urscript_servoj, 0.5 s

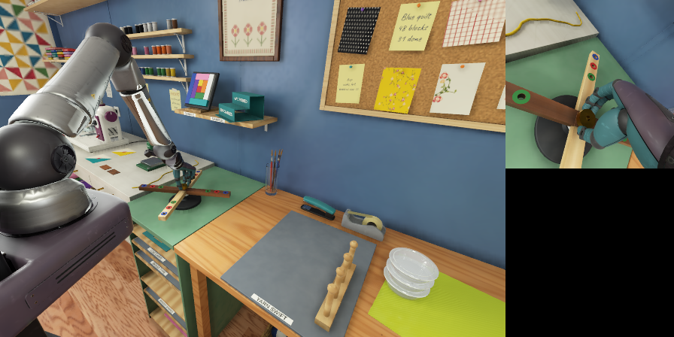R joints -14 57 -8 99 6 -12 8, 605 73 846, -1 1 -100, 100 -4 -1, 25, tips 16 26 124, 24 66 125, 7 66 125, -10 42 56, -22 42 51. Torso joints 768. Base. Camera -187 -437 1328, 89 22 -40, 25 -97 2
servoj([-0.2454, 1.0001, -0.1371, 1.7328, 0.1070, -0.2154, 0.1388])
rq_move(189)
set_thumb([0.016, 0.026, 0.124])
set_index([0.024, 0.066, 0.125])
set_middle([0.007, 0.066, 0.125])
set_ring([-0.010, 0.042, 0.056])
set_little([-0.022, 0.042, 0.051])
set_torso([0.768])
set_base([0.000, 0.000, 0.0000])

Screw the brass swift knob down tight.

servoj([-0.9606, 1.4148, -1.0002, 1.5220, 0.7558, 0.5094, 0.9424])
rq_move(229)
set_thumb([0.016, 0.043, 0.120])
set_index([0.023, 0.058, 0.123])
set_middle([0.006, 0.058, 0.122])
set_ring([-0.010, 0.043, 0.056])
set_little([-0.021, 0.041, 0.051])
set_base([0.000, 0.000, 0.0003])
